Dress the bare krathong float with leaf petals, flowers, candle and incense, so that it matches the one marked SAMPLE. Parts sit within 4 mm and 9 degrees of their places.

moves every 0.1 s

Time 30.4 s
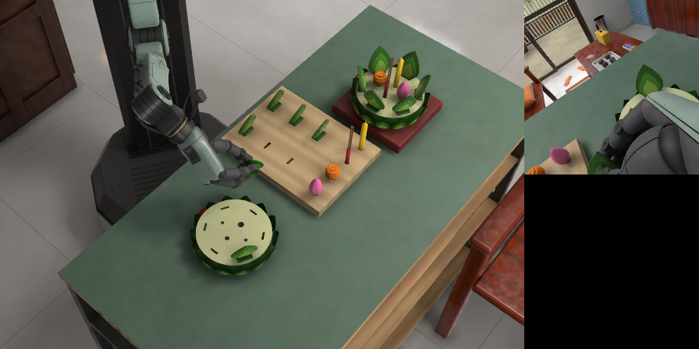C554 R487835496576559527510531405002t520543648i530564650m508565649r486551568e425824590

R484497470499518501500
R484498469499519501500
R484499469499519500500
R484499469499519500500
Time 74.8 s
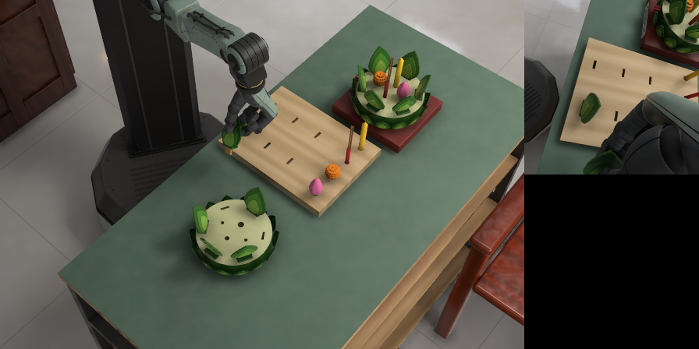C554 R481832521448582477572557539003t519542649i531563651m507566650r486552568e440785586

R498505477502482505500
R498505478503482505500
R497505479504482505500
R497505479504483505500
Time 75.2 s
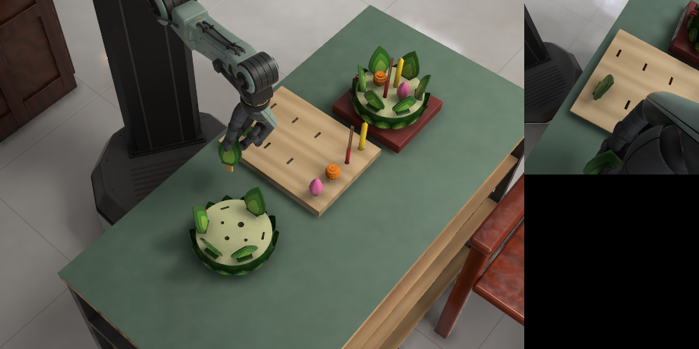C554 R480834511449580467554559560003t519542649i531563651m507566650r486552568e445781578

R498504480505483504500
R498504480506483504500t503519494m500491496
R497503481506483504500
R497503482506483504500
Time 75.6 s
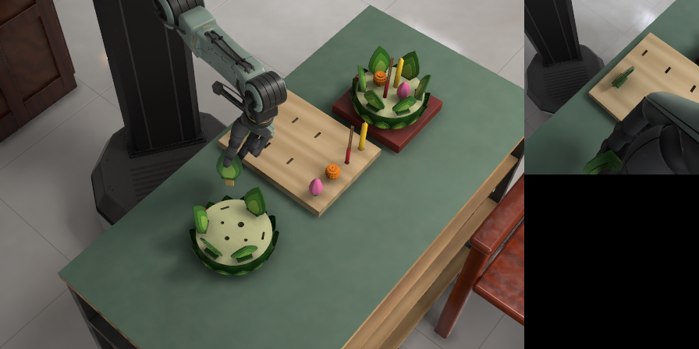C554 R479836502453580462532555577003t519542649i531563650m508566650r486552568e450777569

R497502482507483504500
R496501482507483503500
R495500482508483503500
R495499483508484504500
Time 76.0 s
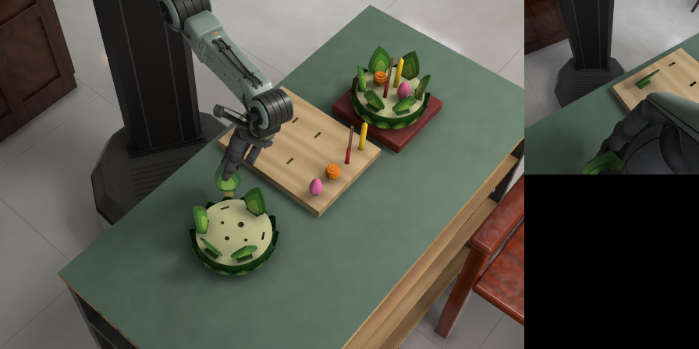C554 R477837494459582460507546588003t519542649i531563650m508566650r486552568e455770561

R495497484508485504500
R494497485509485503500
R494497486509487503500
R496501490506491503500
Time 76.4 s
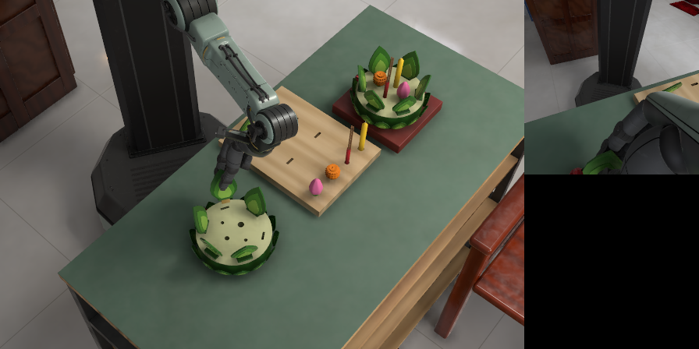C554 R475836488463585463486534593003t519542649i531563650m508566650r486552568e459763552

R497505494504494502500
R498506497
R499505499501499500500
R500504500
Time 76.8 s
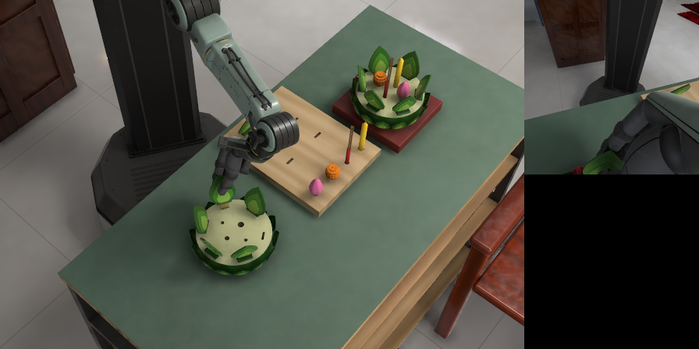C554 R474839487463586464482531593003t519542649i531563650m508566650r486552568e461759548

hold
hold
hold
R500502501500499500500
R500504501500498501500
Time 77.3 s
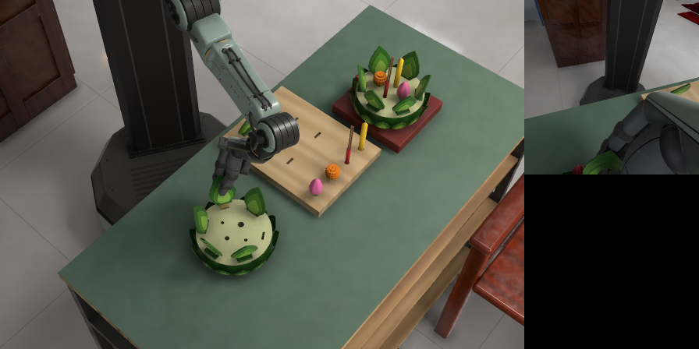C554 R474839487464586464481531593003t519542649i531563650m508566650r486552568e461759548

R500504501
R500504500
R500504500
R500503500
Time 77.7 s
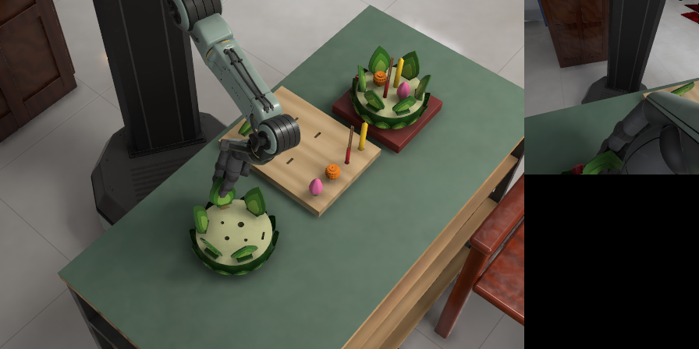C554 R474841487463586464480531593003t519542649i531563650m508566650r486552568e462758548

R500502500
hold
hold
hold
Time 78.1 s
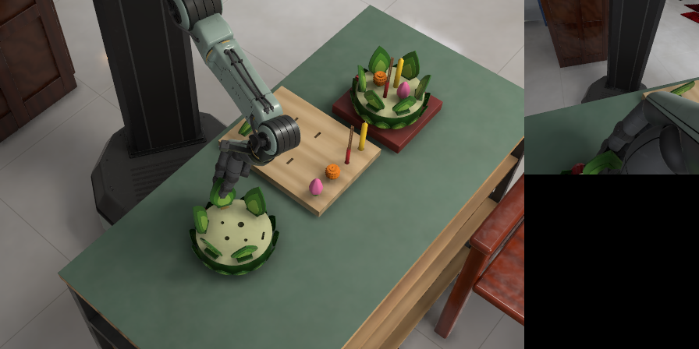C554 R474842487463586464480531593003t519542649i531563650m508566650r486552568e462757547

R500504501
R500507500
R500508500
R500507500
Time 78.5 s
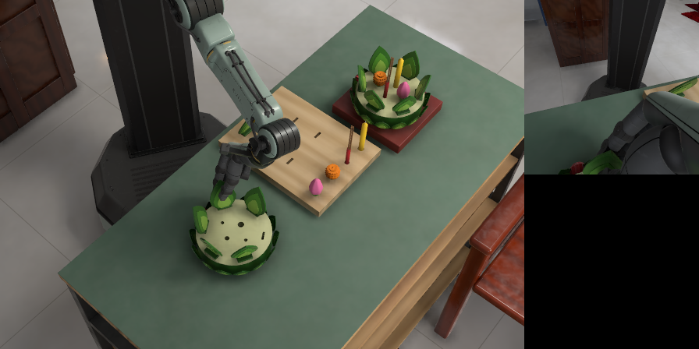C554 R474845487463586464480531593003t519542649i531563650m508566650r486552568e463756546

R500504500
hold
hold
Rt502515495i498492497m499493496
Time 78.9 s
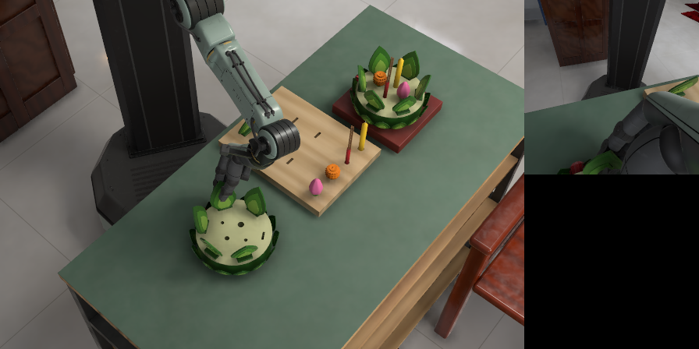C554 R474845487463586463480531593003t519542649i531563650m508566650r486552568e463755545

Rt500505499i499497499m500498499
Rt500499500i500501500m500501500
hold
Ri500501500m500501500
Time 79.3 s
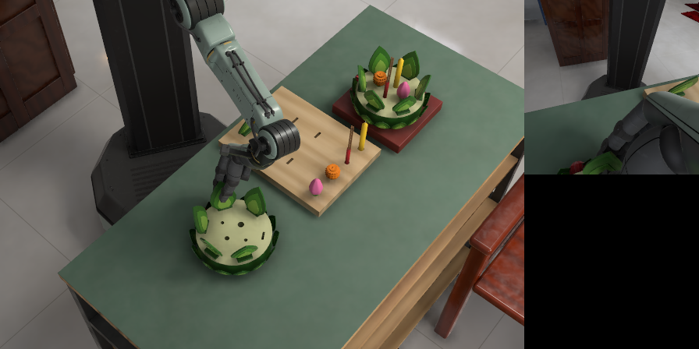C554 R474845487463586464480531593007t519540649i531564651m508567650r486552568e463755545

Rt500500499i500501500m500501500
Rt500498500i500503500m500503500
Rt500494500i500509500m500507500r500498503
Rt500490500i499512500m500510500r500497507
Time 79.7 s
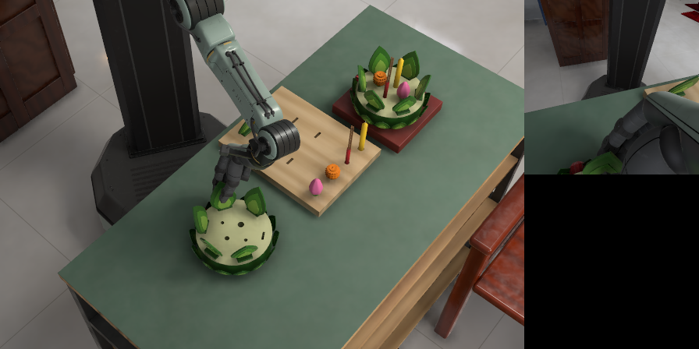C554 R474846487463586464480531593015t519536649i531569651m508572650r486551569e463755546

Rt500490500i500513499m500511500r500497508
Rt500491500i500512500m500510500r500498507
Rt500496500i500508500r500499505
Rt500499500
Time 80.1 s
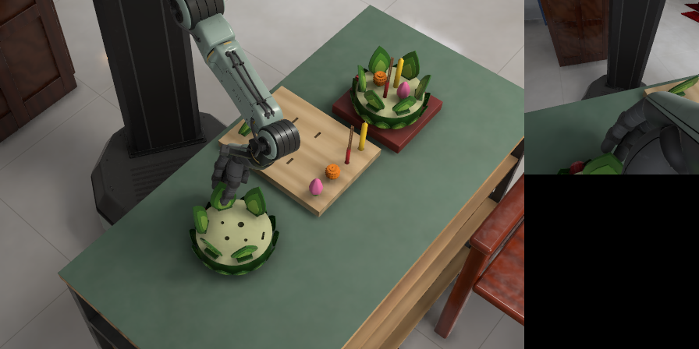C554 R474845487463586464480531593037t519527649i531583650m508583650r487548578e463755545

Rt500502500r500500502
hold
Rt500501500
R501499501
R502495502
R503491504
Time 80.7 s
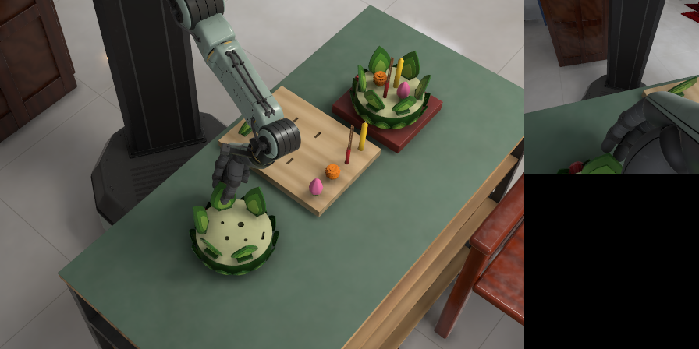C554 R474844487463586464480531593036t519529649i530584650m508584650r486548579e463756546

R506486507499500500500
R508483510498501500500
R510485512495505499500
R511490514492508498500
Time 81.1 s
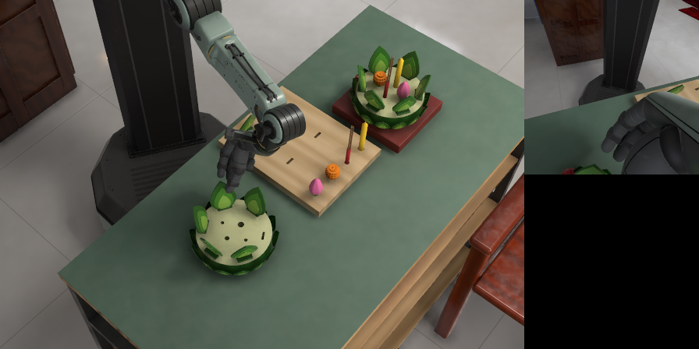C554 R478838491463585461483535592036t519529649i530584650m508584650r486548579e461763554

R512497515490510498500
R512502515489512497500
R511503515488514497500
R511502516487514497500
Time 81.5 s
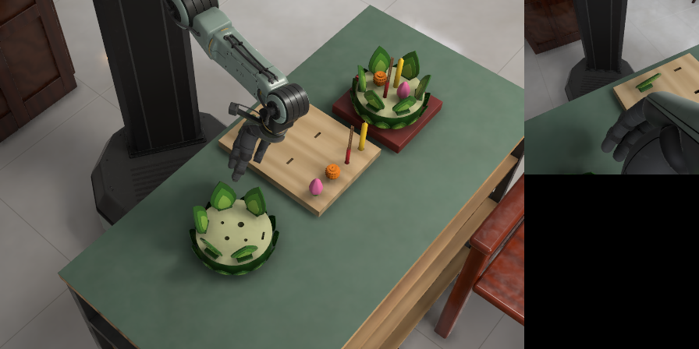C554 R483837497459579455501550586036t519529649i530584650m508584650r486548579e458770563

R511501517487513496500
R510500517487513495500
R509500517487513495500
R510501517488513496500
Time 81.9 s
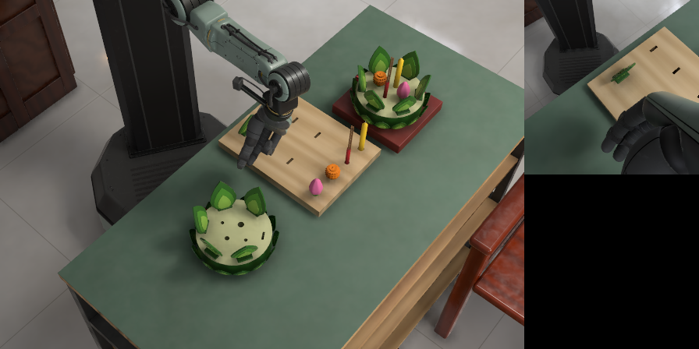C554 R487837505454572448522566572036t519529649i530584650m508584650r486548579e454777574

R509501517488513496500
R509500517488513495500
R509500518488514495500
R508500518488514495500
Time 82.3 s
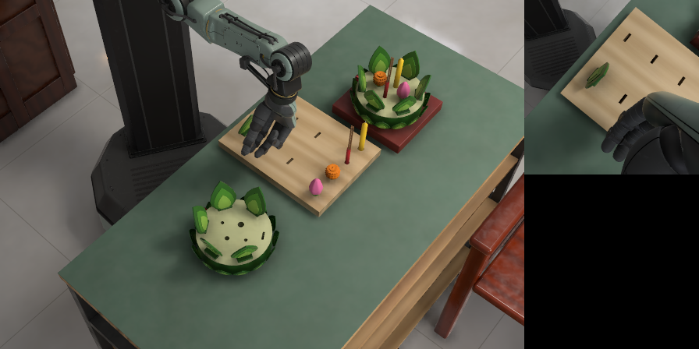C554 R491837512447566446540575553036t519529649i530584650m508584650r486548579e451781583

R507500518488513494500
R507499518488513494500
R506499518489513494500
R506500518489513494500
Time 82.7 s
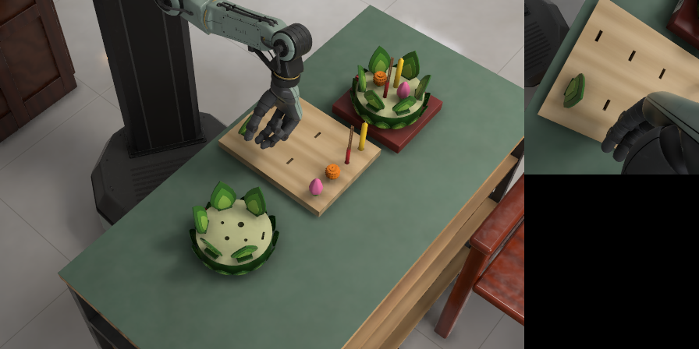C554 R494836520442561446555578529036t519529649i530584650m508584650r486548579e446785591

R506500519489513493500
R506500518489513493500
R504500518489513493500
R504500518489513492500
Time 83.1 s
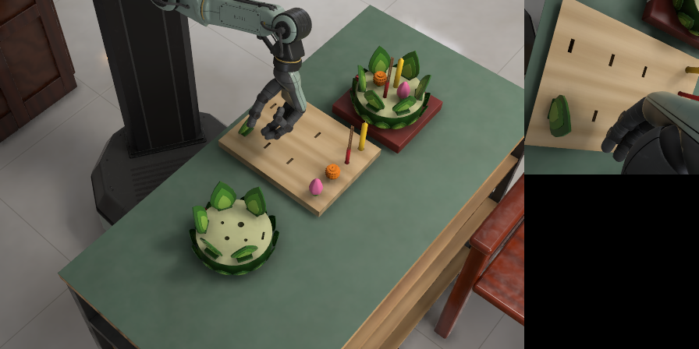C554 R496836528437558448567574503036t519529649i530584650m508584650r486548579e441787598

R504500517489513492500
R503500517490513492500
R503500517490513491500
R502501516490513491500
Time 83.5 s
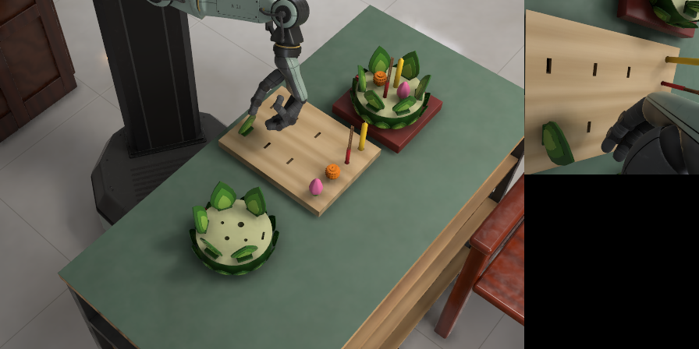C554 R498836536435559452574563477036t519529649i530584650m508584650r486548579e436788603

R502501516490513491500
R501501516490512491500
R501501516490512490500
R501501516490512490500
